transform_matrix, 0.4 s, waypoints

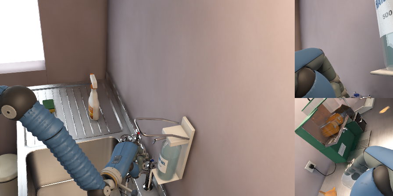R 584 86 1253, 35 86 -37, 84 -47 -28, 154, tips 26 -17 196, 37 167 199, 7 168 200, -22 168 194. L 773 743 1074, 29 69 -66, 35 -72 -60, 0, tips 37 -70 129, 32 -78 199, 11 -70 120, -19 -65 107. Camera 1053 -92 2048, -28 76 -59, 91 41 10
right matrix: 0.414 0.838 0.355 0.584 0.208 -0.467 0.860 0.086 0.886 -0.283 -0.368 1.253; gripper: 0.154; thumb: 0.026 -0.017 0.196; index: 0.037 0.167 0.199; middle: 0.007 0.168 0.200; ring: -0.022 0.168 0.194
left matrix: 0.891 0.351 0.289 0.773 0.058 -0.719 0.693 0.743 0.451 -0.601 -0.660 1.074; gripper: 0.000; thumb: 0.037 -0.070 0.129; index: 0.032 -0.078 0.199; middle: 0.011 -0.070 0.120; ring: -0.019 -0.065 0.107

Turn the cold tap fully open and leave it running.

right matrix: 0.413 0.839 0.354 0.584 0.206 -0.465 0.861 0.086 0.887 -0.283 -0.365 1.253
left matrix: 0.814 0.567 0.126 0.779 0.303 -0.600 0.740 0.727 0.495 -0.564 -0.661 1.070; thumb: 0.038 -0.070 0.128; index: 0.034 -0.065 0.194; middle: 0.010 -0.069 0.120; ring: -0.019 -0.065 0.106
